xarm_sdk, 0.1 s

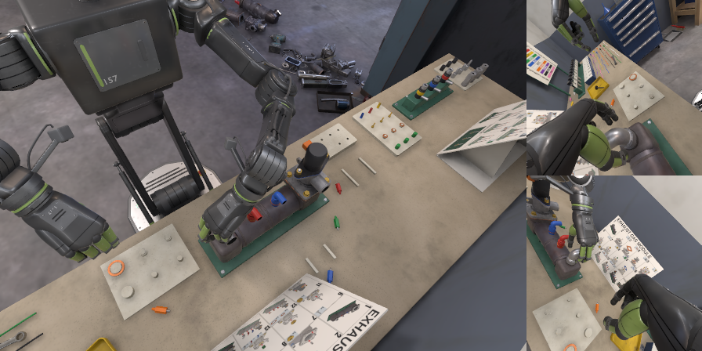R 464 -213 275, 0 0 -100, 90 43 0, 12, tips 15 28 125, 15 66 126, 6 44 74, -10 40 66, -22 39 59. L 530 2 170, 0 1 -100, 0 100 1, 53, tips 15 -13 125, 23 -81 125, 6 -81 125, -10 -40 66, -21 -39 60. Base. Camera 772 -100 821, -40 35 -85, 58 81 6
right.set_servo_cartesian([464.0, -213.2, 274.9, 180.0, 0.0, 115.3])
right.set_gripper_position(107)
right.move_thumb(14.9, 27.6, 124.6)
right.move_index(15.4, 65.6, 125.8)
right.move_middle(6.2, 43.8, 74.0)
right.move_ring(-9.9, 40.0, 66.1)
right.move_little(-21.6, 38.8, 59.3)
left.set_servo_cartesian([529.8, 2.4, 169.8, 179.5, 0.1, -179.7])
left.set_gripper_position(472)
left.move_thumb(15.0, -12.8, 124.5)
left.move_index(23.5, -81.3, 125.3)
left.move_middle(6.4, -81.0, 125.2)
left.move_ring(-9.9, -40.0, 66.3)
left.move_little(-21.4, -39.3, 59.8)
base.move(0.0, 0.0, 0.0)

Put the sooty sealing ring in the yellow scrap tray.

right.set_servo_cartesian([463.7, -213.2, 275.1, 180.0, 0.1, 115.3])
right.set_gripper_position(103)
right.move_thumb(15.0, 27.7, 124.6)
right.move_index(15.3, 65.4, 125.8)
right.move_middle(5.8, 43.9, 73.3)
right.move_ring(-10.0, 40.1, 65.8)
right.move_little(-21.4, 38.7, 59.3)
left.set_servo_cartesian([530.5, 2.3, 156.7, 179.5, 0.2, -179.7])
left.set_gripper_position(473)
left.move_thumb(15.2, -12.7, 124.5)
left.move_index(23.5, -80.8, 125.3)
left.move_ring(-10.1, -40.0, 66.5)
left.move_little(-21.5, -39.4, 59.9)
base.move(0.0, 0.1, 0.0)
